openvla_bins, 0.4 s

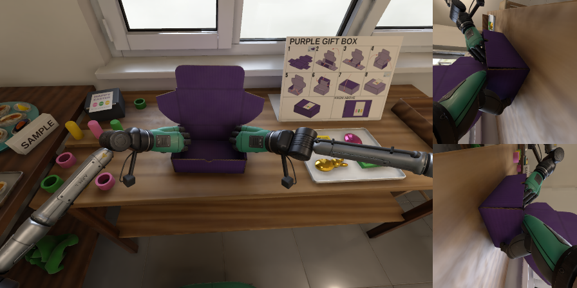R 86 -4 630, -8 -9 99, -100 -2 -8, 6, tips 12 38 123, 21 58 124, 5 59 124, -13 59 122, -28 59 109. L -125 3 632, 6 -2 100, -100 1 6, 3, tips 15 -38 123, 22 -55 124, 5 -56 125, -12 -57 121, -28 -58 110. Base. Head -3 40. Camera 502, 1 -66 -75

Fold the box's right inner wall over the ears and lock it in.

129 129 129 128 128 128 1 128 126 129 128 130 129 128 129 128 129 128 128 128 128 128 128 128 128 128 128 128 0 128 128 128 128 128 128 128 128 128 128 128 128 128 128 128 128 128 128 128 128
